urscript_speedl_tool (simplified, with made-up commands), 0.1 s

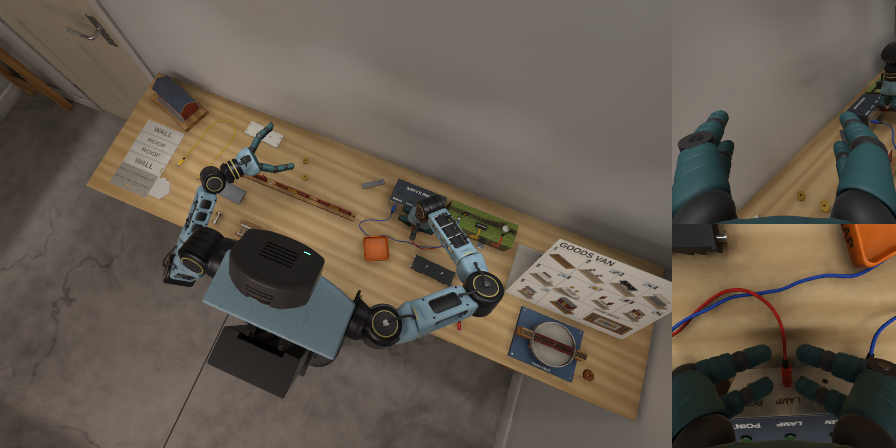R 298 1258 330, 1 100 3, -89 0 45, 20, tips 19 -18 109, 19 18 109, -19 18 109, -19 -18 109. L -168 991 499, 86 7 51, 45 35 -82, 112, tips 19 66 131, 19 -66 131, -19 -66 131, -19 66 131. Base. Camera 1294, 1 97 25, 100 -1 0

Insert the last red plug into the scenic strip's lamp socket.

right: speedl(in_tool([0.023, -0.040, -0.086, -0.04, -0.24, 0.63]), a=5)
right: rq_move(208)
right: set_thumb([0.000, 0.000, 0.000])
right: set_index([0.000, 0.000, 0.000])
right: set_middle([0.000, 0.000, 0.000])
right: set_ring([0.000, 0.000, 0.000])
left: speedl(in_tool([0.000, 0.000, 0.000, 0.00, 0.00, 0.00]), a=5)
left: rq_move(0)
left: set_thumb([0.000, 0.000, 0.000])
left: set_index([0.000, 0.000, 0.000])
left: set_middle([0.000, 0.000, 0.000])
left: set_ring([0.000, 0.000, 0.000])
set_base([0.000, 0.000, 0.00])
